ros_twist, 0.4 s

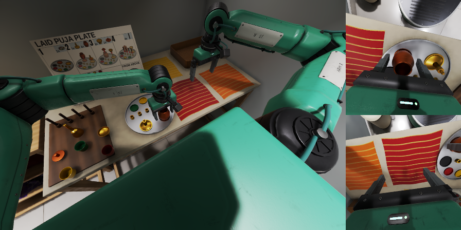R 430 -399 907, 0 0 -100, 0 100 0, 110. L 397 -165 794, 0 0 -100, 1 100 0, 76. Base. Head -32 57. Camera 114 -40 1260, 46 -28 -84, -53 -85 0

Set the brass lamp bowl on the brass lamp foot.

right_twist: {linear: {x: 0.000, y: 0.000, z: 0.000}, angular: {x: 0.00, y: 0.00, z: 0.00}}
right_gripper: {position: 0.110}
left_twist: {linear: {x: 0.000, y: -0.001, z: 0.033}, angular: {x: 0.00, y: 0.00, z: 0.00}}
left_gripper: {position: 0.076}
cmd_vel: {linear: {x: 0.000, y: 0.000}, angular: {z: 0.000}}
head: {pan: 0.00, tilt: 0.00}
